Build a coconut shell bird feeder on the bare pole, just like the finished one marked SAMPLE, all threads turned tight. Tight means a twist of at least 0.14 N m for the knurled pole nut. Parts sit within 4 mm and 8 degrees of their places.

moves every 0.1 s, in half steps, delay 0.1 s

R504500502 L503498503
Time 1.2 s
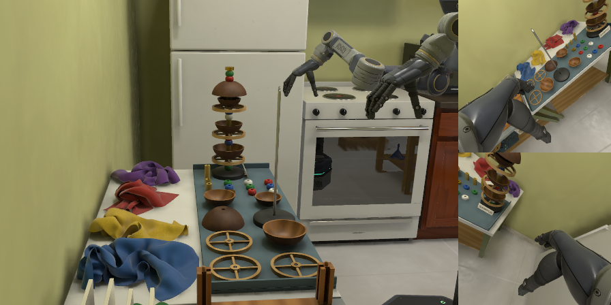C516 R573583746500600500400500503096t515488623i521606624m504606625r487607622l472604602e620554680 L602562548500600500600500497096t515512623i521394624m504394625r487393622l472396602e683562532

Lm500502500
Li498500500m500519499r500511501l500502501
R501498503 Li496500500m500544485r500542494l502524507
Li495500500m501555462r502564467l506554496
Lm502541456r503551448l507561468
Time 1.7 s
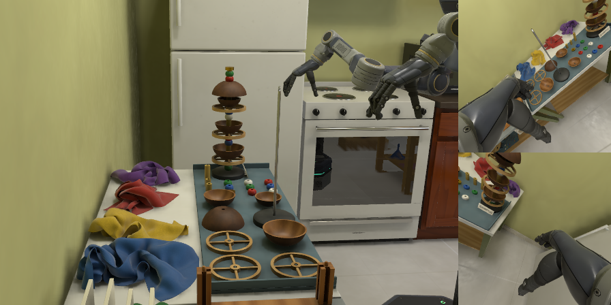C516 R573583746500600500400500503096t515488623i521606624m504606625r487607622l472604602e620554680 L602562548500600500600500497086t515512623i518395624m504427618r487422620l473410608e683562532

Li498500500m502518469l504538454
Lm501504487l502511463
L502498501m500501493l500500483
Lr500500495l501500494
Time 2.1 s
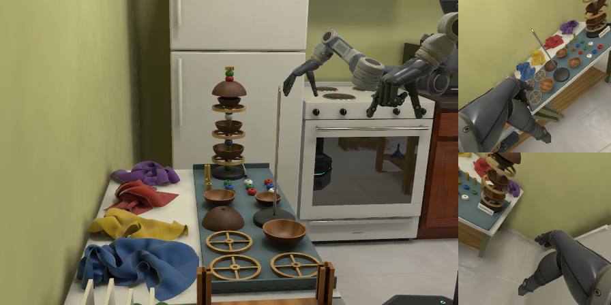C516 R573583746500600500400500503096t515488623i521606624m504606625r487607622l472604602e620554680 L602562548500600500600500497072t515512623i516395624m506456579r490460571l479461563e683562532

Rm500498500 Ll500500498
Ri498500500m500481499r500489501l500498501 Lr500500498
Ri496500500m500456485r500458494l502476507 Lr500500499
Ri495500500m502445462r502437467l506446496
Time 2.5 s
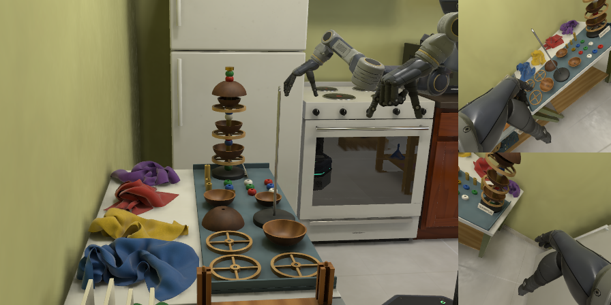C516 R573583746500600500400500503096t515488623i520606624m504594625r487600622l472602603e620554680 L601562548500600500600500497072t515512623i515394624m506456575r490460567l479461560e683562532

Rm502458456r503449447l507439468
Ri498500500m502482469r502476456l505461455
Rr501496479l501489465
Rm500499494l500501483
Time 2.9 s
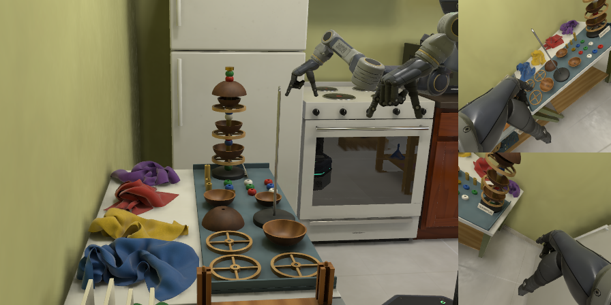C516 R573583746500600500400500503071t515488623i516604624m506544580r490539572l479538570e620554680 L601562548500600500600500497072t515512623i515394624m506457575r490460567l479461560e683562532

Rm500500495r500500498
Rr500501496l501500497
R501498503501498503500
R498492504502498505500r500500498e498506504
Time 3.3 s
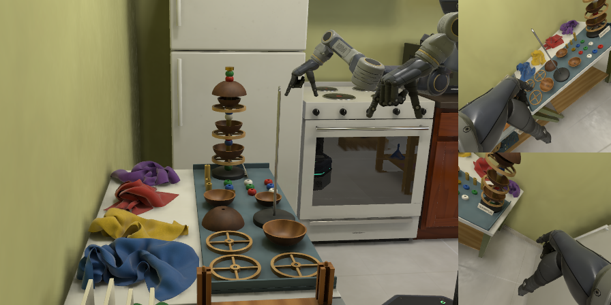C516 R573583746500600500400500503072t515488623i516605624m506544574r490540568l479539560e620554680 L601562548500600500600500497072t515512623i515394624m506457575r490460567l479461560e683562532

R494486504504496506500r500500499e496514505
R491482505505494509500e493516510
R488478503506490511500e493518510
R486476502509488515500e493524510
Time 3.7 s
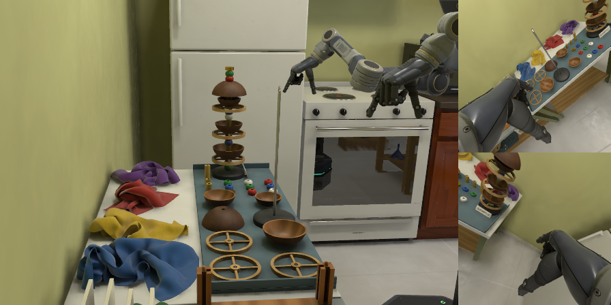C516 R571580747494600503400494499072t515488623i516605624m506544574r490540566l479539560e620556681 L601562548500600500600500497072t515512623i515394624m506457575r490460567l479461560e683562532

R484468502510486517500e492530514
R487464505512488518500e490538517
R490464517513494519500e487546529 Le498498499
R501462547512508523500e485556548
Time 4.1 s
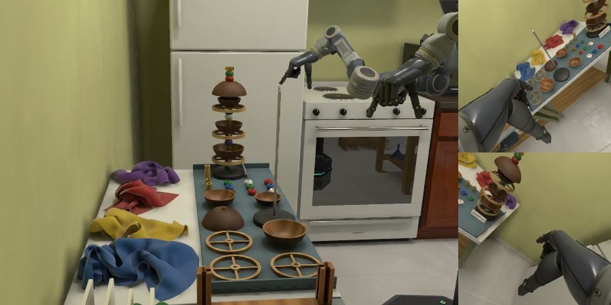C516 R567573748481598511402482489072t515488623i516605624m506544574r490540566l479539560e618563684 L601562548500600500600500497072t515512623i515394624m506457575r490460567l479461560e683562532

R516460573509524524500e484562565
R526458584506532527500e489572580
R532462580506532527500e497580591
R534462567508528527500e508582591
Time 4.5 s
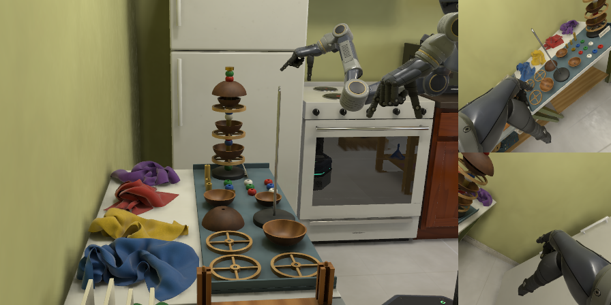C516 R570564763467592523406465504072t515488623i516606624m506544574r490540566l479539560e615576698 L602562548500600500600500497072t515512623i515394624m506457575r490460567l479461560e683562532

R531460549511522525500e517576591
R527454534513518521500e521558590
R523448523515514520500e524544585
R519450513518512519500e530540581
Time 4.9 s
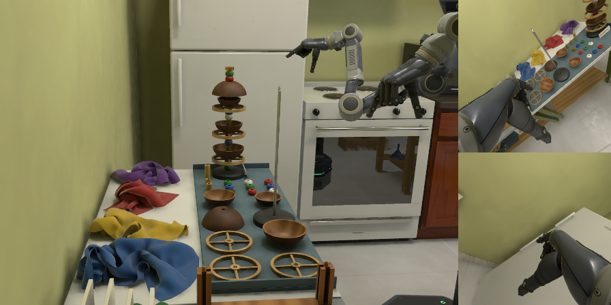C516 R575554773457582537415449515072t515488623i516606624m506544574r490540566l479539560e618591718 L602562548500600500600500497072t515512623i515394624m506457575r490460567l479461560e683562532

R513460501518508514500e535536579
R507476490515504511500e540534577
R502494481512500507500e546534573
R496510474509496504500e552534571
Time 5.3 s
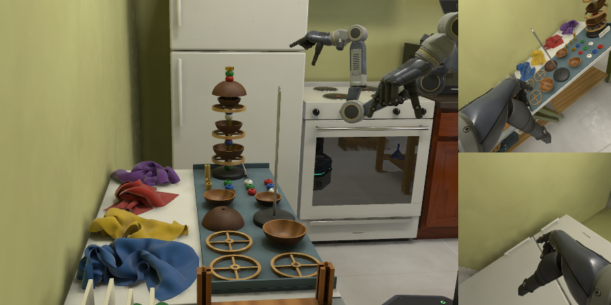C516 R577547772451572549421439512072t515488623i516606624m506544574r490540566l479539560e625599735 L602562548500600500600500497072t515512623i515394624m506457575r490460567l479461560e683562532

R494528469506492501500e560532568
R492546464503490497500e563530561
R494562460499488493500e566528553
R496578459492488488500e568526550
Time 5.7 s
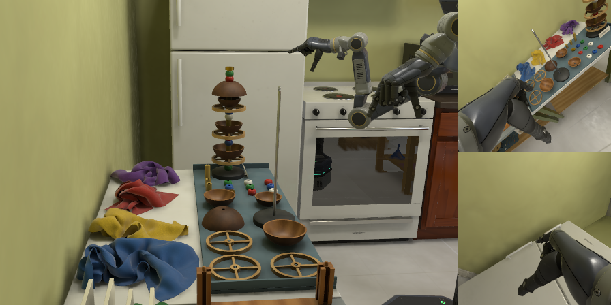C516 R575554765450571550420440505072t515488623i516606624m506544574r490540566l479539560e638606750 L602562548500600500600500497072t515512623i515394624m506457575r490460567l479461560e683562532

R501590459487488485500e569524541
R506598457483488484500e570524535
R514604454479488482500e568522528
R521606452476488481500e566522523
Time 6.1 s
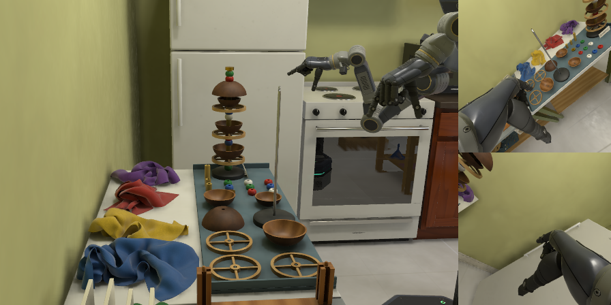C516 R575575755454580538414449503072t515488623i516606624m506544574r490540566l479539560e653611759 L602562548500600500600500497072t515512623i515394624m506457575r490460567l479461560e683562532

R526604450474490480500e564518518
R533602449472492479500e562516512
R539596447470492478500e558514508
R542588449468494477500e552514506
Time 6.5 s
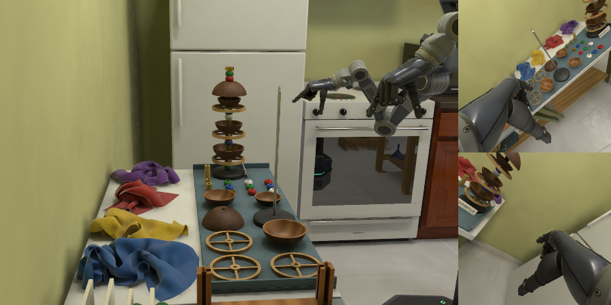C516 R582598743465592518407464505072t515488623i516605624m506544574r490540566l479539560e667616763 L602562548500600500600500497072t515512623i515394624m506457575r490460567l479461560e683562532

R543580447468496479500e548512501
R543570447469498480500e545510498
R544560450471498481500e540508498
R543552453473498482500e535508496
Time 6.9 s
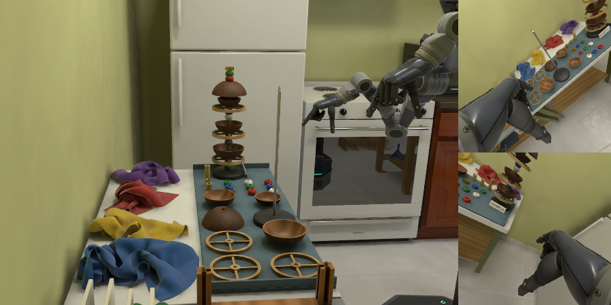C516 R591615730480598495402480509072t515488623i516606624m506544574r490540566l479539560e679619763 L601561548500600500600500497072t515512623i515394624m506457575r490460567l479461560e683562532

R539542456476500485500e530508496
R536534459478500486500e526506496
R533528464481500487500e521504496
R526520472485500489500e517504497
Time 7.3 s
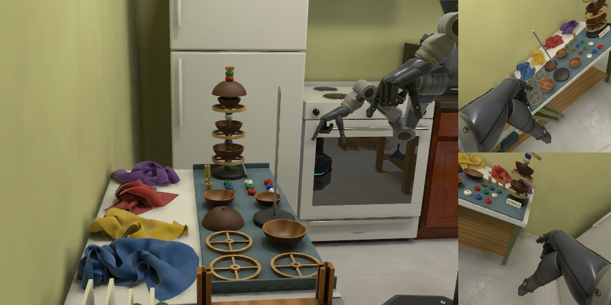C516 R600625720491597478401493512072t515488623i516606624m506544574r490540566l479539560e686621762 L602562548500600500600500497072t515512623i515394624m506457575r490460567l479461560e683562532

R520514478488500493500e512502497
R515510485492500494500e510502498
R511506490495500498500e504502500
R506502496496500498500
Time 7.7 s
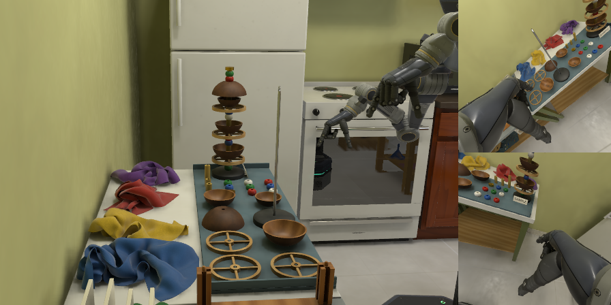C516 R604628715496595470401499512072t515488623i516606624m506544574r490540566l479539560e689621761 L602562548500600500600500497072t515512623i515394624m506457575r490460567l479461560e683562532

R502500501
hold
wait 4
R503498503
hold
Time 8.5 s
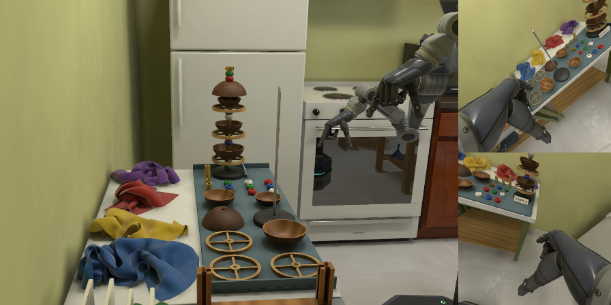C516 R604628714496595469401500512072t515488623i516606624m506544574r490540566l479539560e689622761 L602562548500600500600500497072t515512623i515394624m506457575r490460567l479461560e683562532

R504498502
hold
hold
L499508508502496501500t500494502i500506502
L490520517504492500500t500488501i500511501
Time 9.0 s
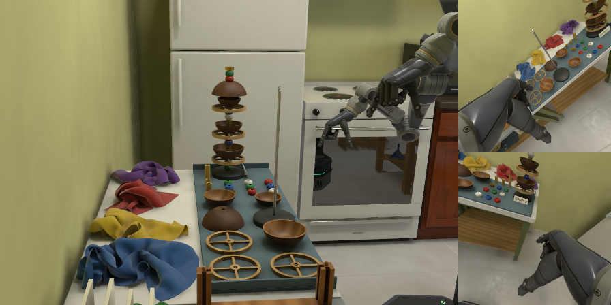C516 R604627715496595469401500512072t515488623i516606624m506544574r490540566l479539560e690621761 L602562548500600500600500497072t515512623i515394624m506457575r490460567l479461560e683562532

L477538532508488501500i500512501
L467554545511482500500t500489500i500511500
L461566553514476502500t500489500i500512500
L457570558516474503500t500487500i500512500e479536504
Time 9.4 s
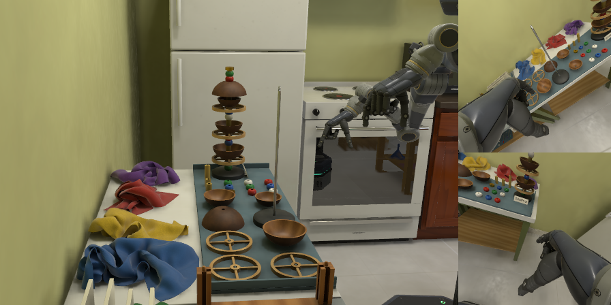C516 R604627715496595469401500512072t515488623i516606624m506544574r490540566l479539560e689621761 L597570555500600506600500506052t515500624i516408625m506457575r490460566l479461560e680567532

L458574560516474503500t500488500i500511500e475536507
L458574560515472505500m501500499r500500499l500500499e473540508
L458574560516472507500t500499500i500502500l501500500e471546511
L459574563516474507500t500499500i500504500e468546514
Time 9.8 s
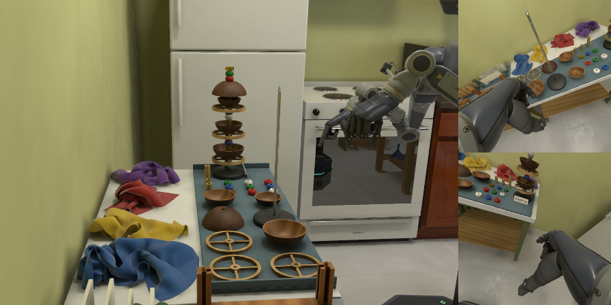C516 R604627715496595469401500512072t515488623i516606624m506544574r490540566l479539560e690621761 L587586568495598517597500526032t515486625i516422626m506457574r490460566l479461559e675575534

L459574563516474507500t501487498i501515497m500500498r500499498l500500499
L460574561516472507500t500498500i499500500m500500501r500499500l500500501
L464568556514474508500r500500501l500500501
L471560551512478507500i499491501l500500501
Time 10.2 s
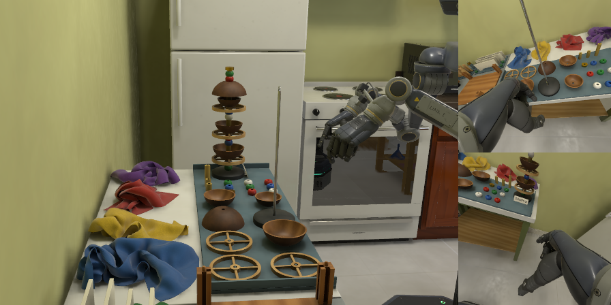C516 R604627715496595469401500512072t515488623i516606624m506544574r490540566l479539560e690621761 L577602581486595528589500545019t516478624i516431624m507457573r490460565l479461559e667586537

L479544539508484506500e477528518
L488526523505490504500
L496510509
L501502503502498501500
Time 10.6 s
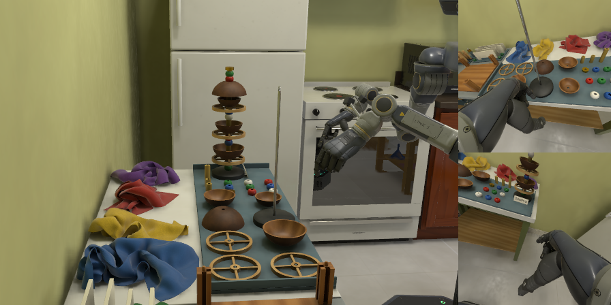C516 R604628715496595469401500512072t515488623i516606624m506544574r490540566l479539560e690621761 L571612590478592532583500556029t515484625i515422625m507457575r490460566l479461560e662593542

hold
hold
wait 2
L504498500
hold
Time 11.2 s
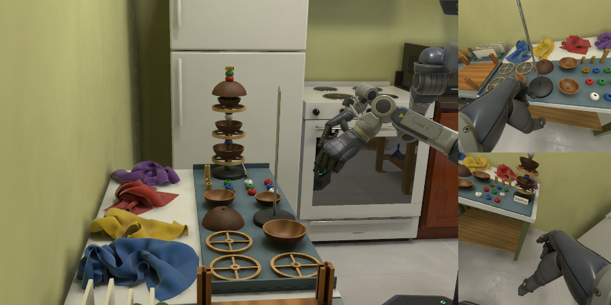C516 R604628715496595469401500512072t515488623i516606624m506544574r490540566l479539560e690621761 L571613590478592532582500557029t515484625i515422625m507457575r490460566l479461560e662593542

hold
L502498501
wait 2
B504504502
B512511504
B521519507
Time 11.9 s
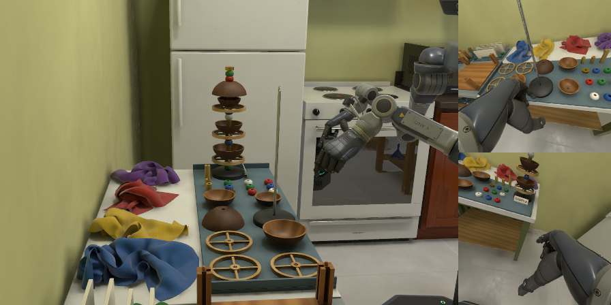C516 R604627714496595469401500512072t515488623i516606624m506544574r490540566l479539560e689621760 L571612590478592532582500557029t515484625i515422625m507457575r490460566l479461560e662593541

B529526510
B536532512
B541537514
B545541516
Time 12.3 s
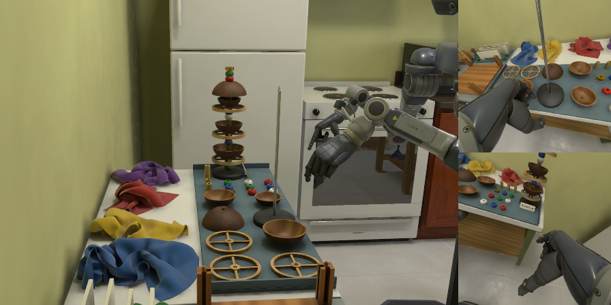C516 R590628701497595469400500509072t515488623i516606624m506544574r490540566l479539560e674621749 L561613576477592531581500559029t515484625i515422625m507457575r490460566l479461560e653593530

B548543517
B549544516
B547543516
B545541516
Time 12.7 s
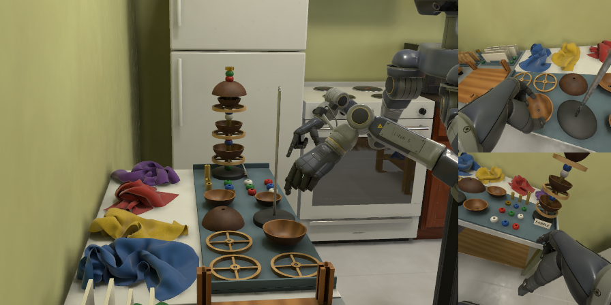C516 R567628677499595469400500504072t515488623i516606624m506544574r490540566l479539560e649621730 L544613550475592530578500563029t515484625i515422625m507457575r490460566l479461560e639593509

B542538515
B537533513
B530527510
B522520507
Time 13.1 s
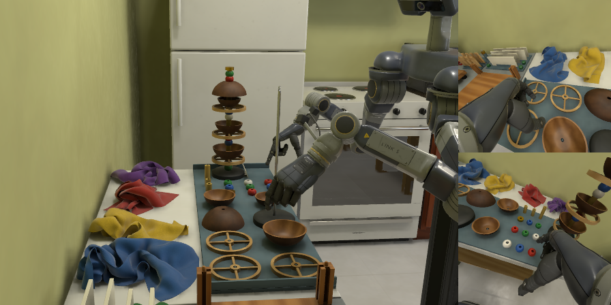C516 R547628654500595469400500500072t515488623i516606624m506544574r490540566l479539560e627621711 L530613527474592530575500566029t515484625i515422625m507457575r490460566l479461560e627593490

B514512505
hold
hold
hold
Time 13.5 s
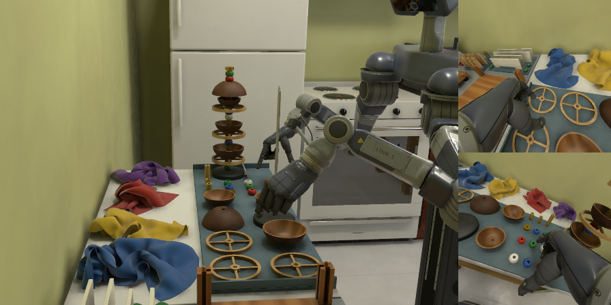C516 R541627646501595469400500498072t515488623i516606624m506544574r490540566l479539560e620621704 L525613518474592529574500567029t515484625i515422625m507457575r490460566l479461560e623593483

hold
hold
R499498497 L499500497
R502490501e500490500 L502488501e500490500
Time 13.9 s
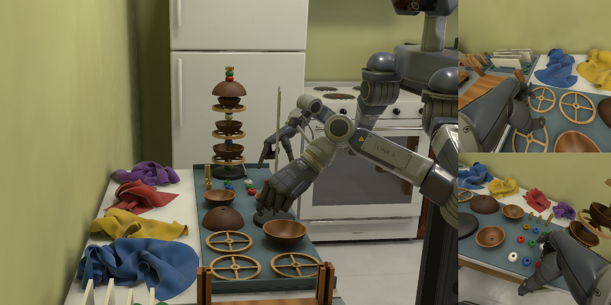C516 R541628647501595469400500498072t515488623i516606624m506544574r490540566l479539560e620621704 L526613519473592529574500567029t515484625i515422625m507457575r490460566l479461560e623593483

R504474502e500474500 L504472502e500474500
R504458502e497460501 L504456502e498460499
R502448501e492454503 L504448502e496454498
R502446501e489454504 L502446501e494454499
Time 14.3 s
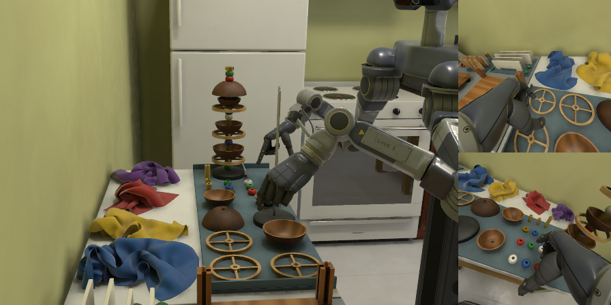C516 R541622646501595469400500498072t515488623i516606624m506544574r490540566l479539560e619616704 L526607519473592529574500567029t515484625i515422625m507457575r490460566l479461560e623588483

R502454501e495458502 L500454500e496458500
R502462501e501460498 L502462501e500460500
R502466501e506462496 L504466502e502462501
R502474501e510468493 L504474502e504468502
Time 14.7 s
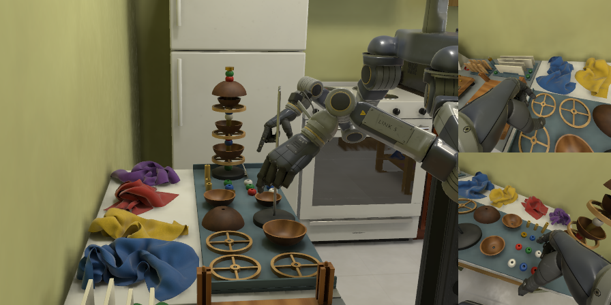C516 R541612646501595469400500498072t515488623i516606624m506544574r490540566l479539560e618607705 L526597519474592529574500567029t515484625i515422625m507457575r490460566l479461560e622579483

Re506484496 L502488501
R502498501
hold
hold
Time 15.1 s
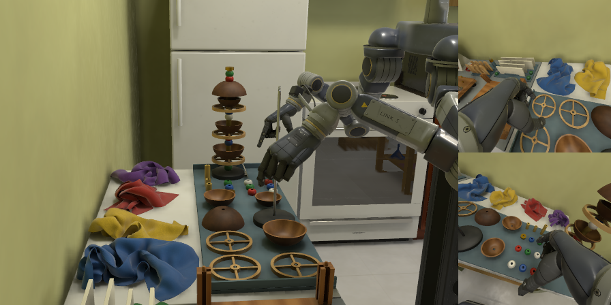C516 R541609646501595469400500498072t515488623i516606624m506544574r490540566l479539560e620603704 L526594519474592529574500567029t515484625i515422625m507457575r490460566l479461560e623575483

hold
hold
hold
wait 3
R495508502500502500500t500505501i500496501
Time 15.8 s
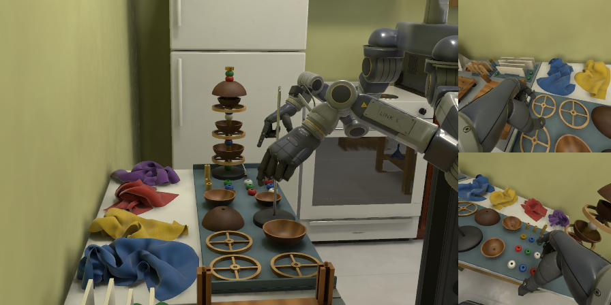C516 R541609646501595469400500498072t515488623i516606624m506544574r490540566l479539560e620603704 L526594519473592529574500567029t515484625i515422625m507457575r490460566l479461560e623575483

R488518501497504501500t500512501i500489501
R475536502496510500500t500512501i500489501
R462552503493514501500t500513500i500486500
R451566502490516502500t500512500i500487500
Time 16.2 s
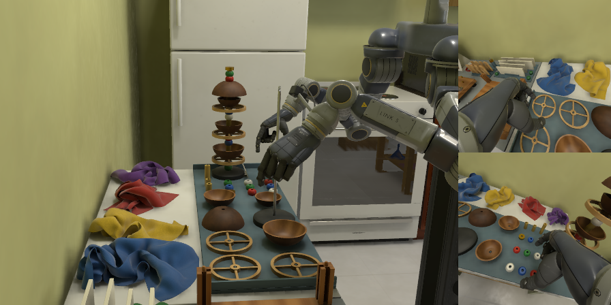C516 R537615647499594467400500503054t515500624i516594625m506544574r490540566l479539560e621605701 L526594519473592529574500567029t515484625i515422625m507457575r490460566l479461560e623575483

R447572507490520502500t500513500i500487500e509524465
R447566511490518502500t500503500i500497500
R453554512490514502500t500510500i500491500m500500499r500500499l500500499
R467538510495510502500t500502500i500497500m501500500r500501500
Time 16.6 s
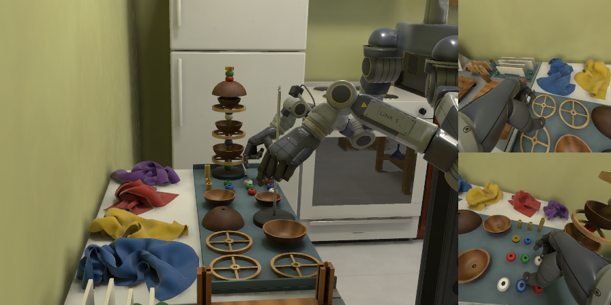C516 R525629648494592460401500516037t515511624i516582625m506544574r490540566l479539560e622610694 L526594519474592529574500567029t515484625i515422625m507457575r490460566l479461560e623575483

R483524503497506501500t500503500i500495500m501500500r500501500
R495510502t500499500m500500501r500500501
Rt501512498i501487498m500500499r500500499l500500499
Rt500502500i500499500m499500500r500499500l500500501
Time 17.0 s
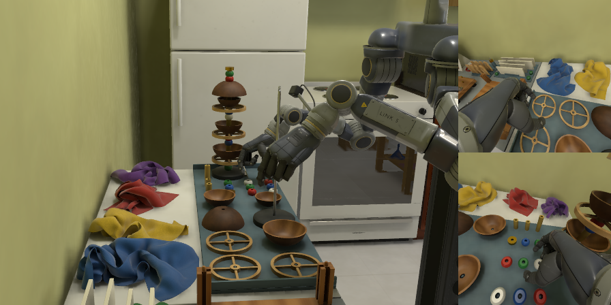C516 R521634649492591459402500519030t515515624i516576625m507544574r490540566l479539559e621611692 L526594519473592529574500567029t515484625i515422625m507457575r490460566l479461560e623575483

Rt500508499i500493499m500500499r500500499l501500500
Rt499497501i499506501m500500501r500500501l500500501
hold
hold
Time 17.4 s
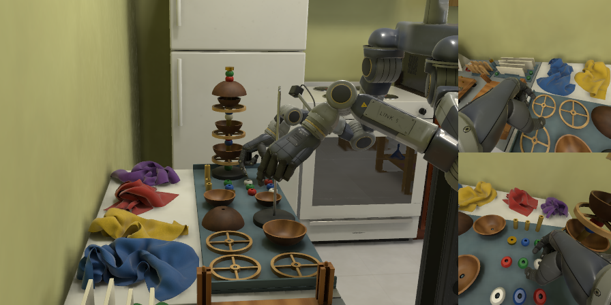C516 R521634649492591459402500519023t515520624i515572625m506544574r490540566l479539559e622611692 L526594519473592529574500567029t515484625i515422625m507457575r490460566l479461560e623575483

Rt500498500i500502500
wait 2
R500510496
R500522489
R500532485
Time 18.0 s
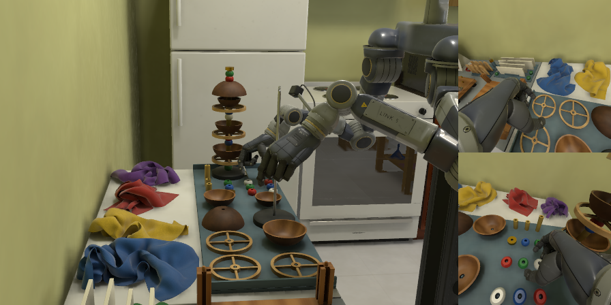C516 R521635648492591459402500520027t515517624i515576625m506544575r490540567l478539560e622611691 L526594519473592529574500567029t515484625i515422625m507457575r490460566l479461560e623575483

R498538484
R498534484
R501526487e501504492
R501514494e501500498
